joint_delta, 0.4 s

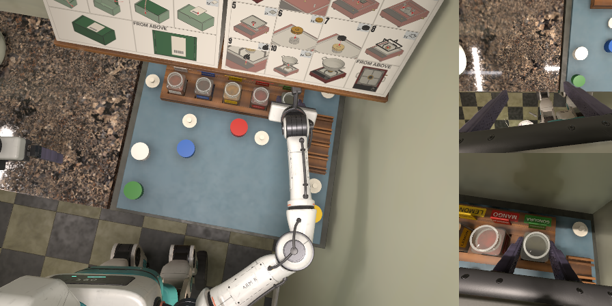R joints 107 56 -116 61 97 -53 14, 665 -518 84, 52 -8 -85, -15 -99 0, 56. L joints 116 34 -81 87 -68 114 -120, 440 175 279, 0 0 -100, 0 -100 0, 128. Torso joints 371. Base. Camera 332 -328 1158, 15 0 -99, 2 -100 1

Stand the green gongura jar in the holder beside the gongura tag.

R499500500500500501500512 B500500500
